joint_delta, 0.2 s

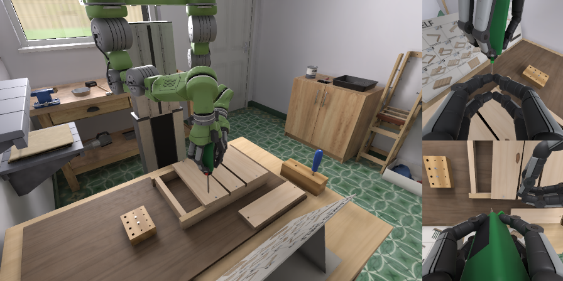R joints -11 3 85 17 49 -130 -34, 564 -101 284, 3 3 -100, -4 100 3, 18, tips 21 -16 144, 18 18 146, -18 16 145, -18 -17 145. L joints -17 -31 45 97 47 -73 80, 497 -35 255, 56 -59 -58, -72 -69 0, 0, tips 18 6 146, 18 -6 147, -18 -6 146, -18 6 146. Torso joints 841. Base. Camera 1025 -400 700, -71 48 -52, 57 82 -1

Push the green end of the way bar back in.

R499500500502501497508485t497535477i500447458m500449458r500551458 L483520488476470536506500t500497499i500505498m500504498r500495498 B500500500
